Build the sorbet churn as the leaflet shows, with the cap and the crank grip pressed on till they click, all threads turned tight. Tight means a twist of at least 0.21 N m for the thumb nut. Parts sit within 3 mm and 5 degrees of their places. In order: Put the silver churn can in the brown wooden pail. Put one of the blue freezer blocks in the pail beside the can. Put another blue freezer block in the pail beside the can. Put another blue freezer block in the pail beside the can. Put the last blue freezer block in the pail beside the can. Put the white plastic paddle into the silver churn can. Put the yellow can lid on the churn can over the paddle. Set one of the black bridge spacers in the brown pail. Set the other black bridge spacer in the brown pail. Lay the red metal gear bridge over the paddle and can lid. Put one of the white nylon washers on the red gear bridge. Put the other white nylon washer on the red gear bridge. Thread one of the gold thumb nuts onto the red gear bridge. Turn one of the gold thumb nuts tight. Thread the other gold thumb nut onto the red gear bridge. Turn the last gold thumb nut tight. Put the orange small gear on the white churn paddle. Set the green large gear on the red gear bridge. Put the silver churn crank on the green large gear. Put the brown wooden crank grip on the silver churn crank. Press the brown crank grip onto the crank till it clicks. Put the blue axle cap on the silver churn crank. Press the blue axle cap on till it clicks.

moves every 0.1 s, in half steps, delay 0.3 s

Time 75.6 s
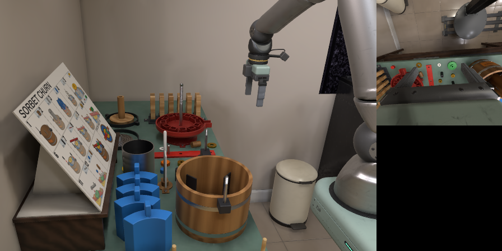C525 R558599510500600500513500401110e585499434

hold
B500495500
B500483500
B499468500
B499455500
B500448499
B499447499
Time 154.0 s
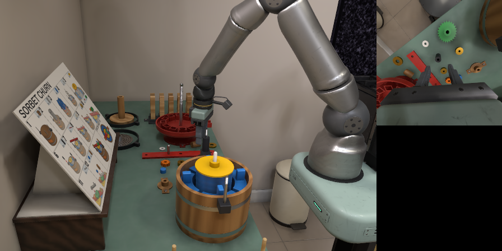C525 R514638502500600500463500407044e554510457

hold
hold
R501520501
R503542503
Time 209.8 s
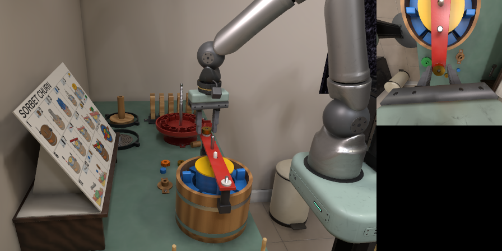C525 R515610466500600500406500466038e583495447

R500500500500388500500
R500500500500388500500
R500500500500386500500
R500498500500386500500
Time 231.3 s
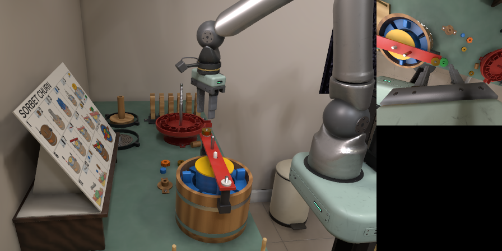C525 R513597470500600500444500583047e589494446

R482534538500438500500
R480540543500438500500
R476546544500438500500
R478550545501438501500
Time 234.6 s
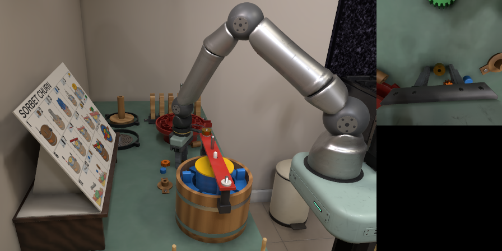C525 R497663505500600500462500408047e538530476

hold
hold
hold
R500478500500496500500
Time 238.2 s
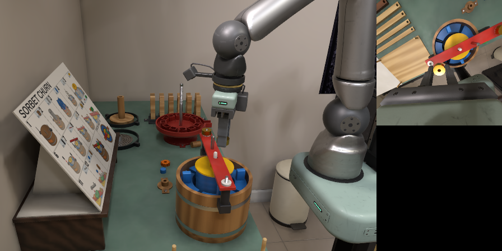C525 R521591410500600500524500597029e594493445

R500506500
R500500500
hold
R500502500
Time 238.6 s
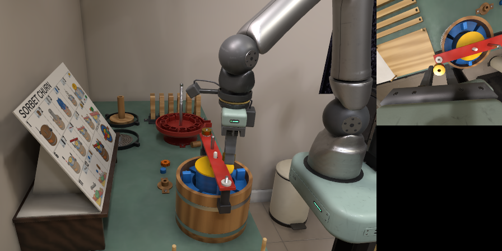C525 R523596403500600501510499600029e589494445

R500518500
R499536501
R499544501
R500544500
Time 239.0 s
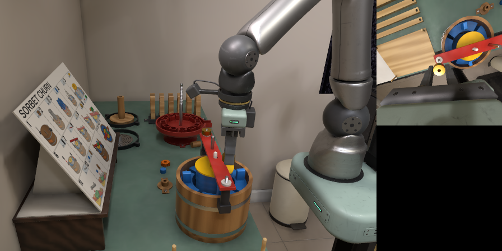C525 R523596402500600501510499599029e589494445

R500532500
R500520500
R500518500
R499518501
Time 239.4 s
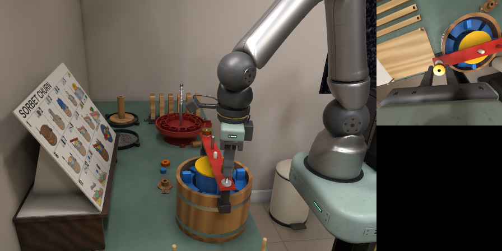C525 R522605403500600501510499599029e583496445

R500510500
hold
hold
R500504500499548501500
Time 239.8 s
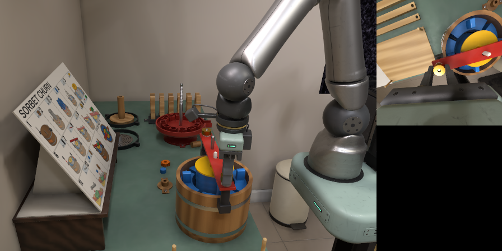C525 R522610403500600501510499599029e580496445

R500504500499596501500
R500504500500610500500
R500504500499612499500
R500504500500614500500
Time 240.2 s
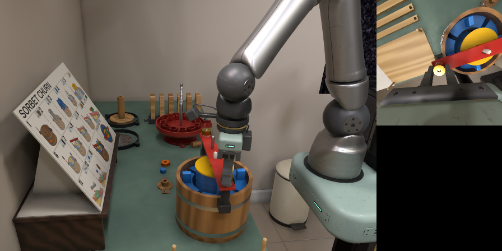C525 R522610403500600500525500597028e581496445

R500502500500614500500
R500502500500614500500
R499502499500614500500
R499502499500614500500
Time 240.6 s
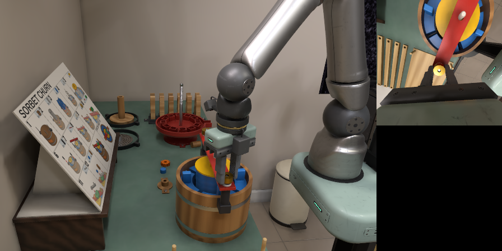C525 R522610403500600500589500545028e582496443

R499502499500614500500
R499502499499614501500
R499502499499614501500
R499502499500614500500
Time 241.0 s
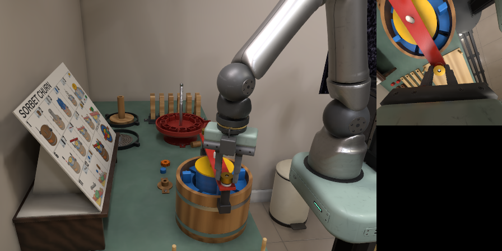C525 R523610403500600500592500462028e583496441

R497502500500614500500
R497502500500614500500
R497502500500612500500
R497502500500612500500
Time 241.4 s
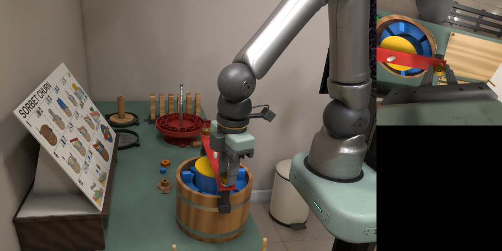C525 R523610403500600500531500405028e584496439

R497502500500614500500
R497502500500614500500
R499502501500614500500
R499502501500614500500
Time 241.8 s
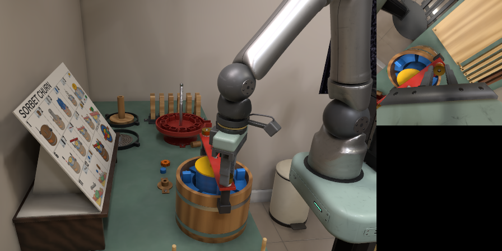C525 R523610402500600500448500415028e585496438

R499502501500614500500
R499502501500614500500
R499502501500606500500
R500502500500566500500
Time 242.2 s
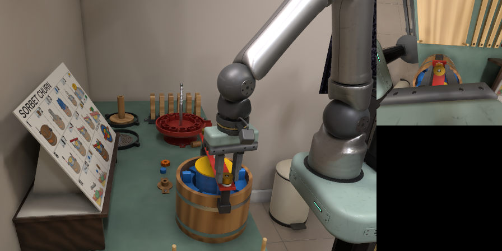C525 R523610402500600500401500484028e585496436

R500502500500524500500
hold
hold
R499502501500452500510
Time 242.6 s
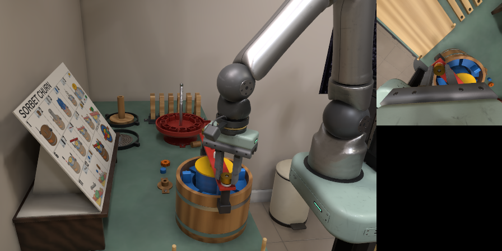C525 R522610402500600500415500552028e586496435

R500502500500404500500
R500502500500388500500
R500500500500388500500
R500498500500388500500
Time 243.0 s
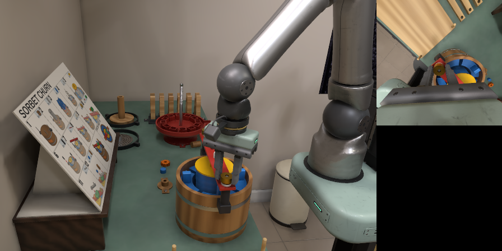C525 R522610403500600500409500541039e586496435

R500498500500388500500
R500500500500388500500
R500500500500388500500
R500500500500388500500
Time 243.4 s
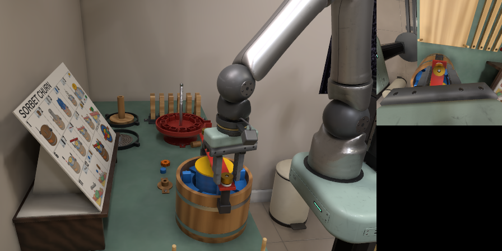C525 R522610403500600500410500457038e585496437

R500500500500388500500
R500500500500388500500
R500500500500386500500
R500500500500386500500
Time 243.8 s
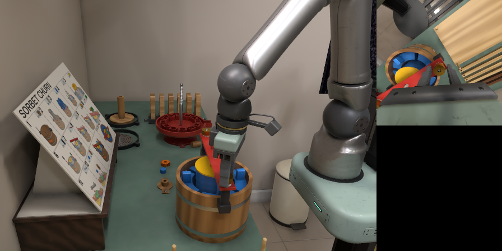C525 R522610403499600500474500403038e585496438

R500500500500388500500
R500500500500388500500
R500500500500388500500
R500500500500388500500
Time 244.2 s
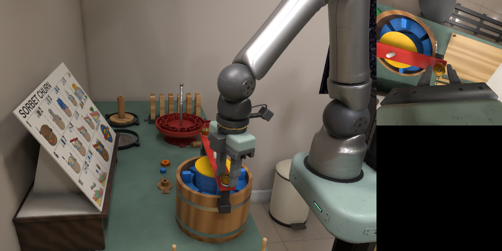C525 R522610403500600500557500418038e584496439

R500500500501388501500
R500498500501388501500
R500498500500388500500
R500500500500388500500
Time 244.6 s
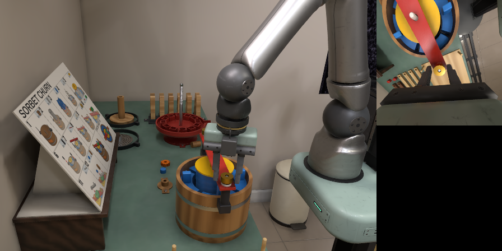C525 R522610403500600499599500490038e583496441

R500500500500388500500e490502516
R500500500500388500500
R499500501500404500461
R501500499500484500500
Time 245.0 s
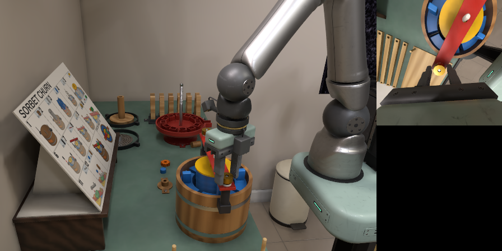C525 R522610403500600500572500569038e582496443

R500500500500572500500
R500500500500610500500
R500500500500618500500
R500500500500618500500
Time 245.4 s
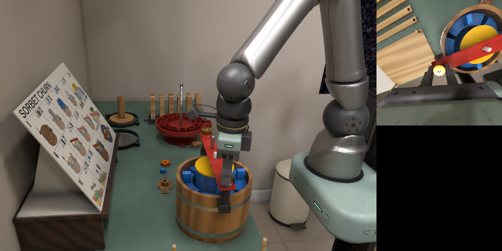C525 R522610403500600500526500597029e581496445

R500500500500616500500
R500500500500616500500
R500500500500618500500
R500500500500618500500
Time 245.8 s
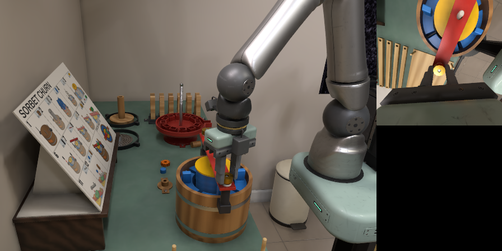C525 R522610403500600500591500542029e582496443

R499500499500616500500
R499500499500616500500
R499500499500616500500
R499500499500616500500
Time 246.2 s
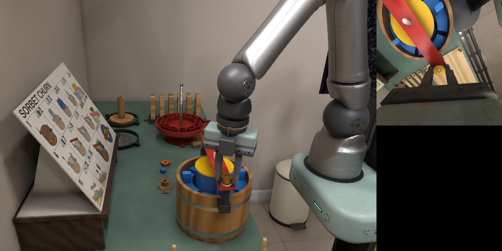C525 R523610403500600500589500455029e583496441

R499500499500618500500
R497500500500618500500
R499500501500616500500
R499500501500616500500
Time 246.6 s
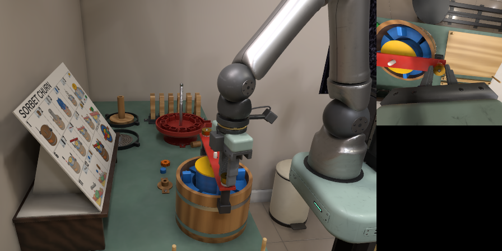C525 R523610403500600500521500402029e584496439

R499500501500618500500
R499500501500618500500
R499500501500616500500
R499500501500616500500
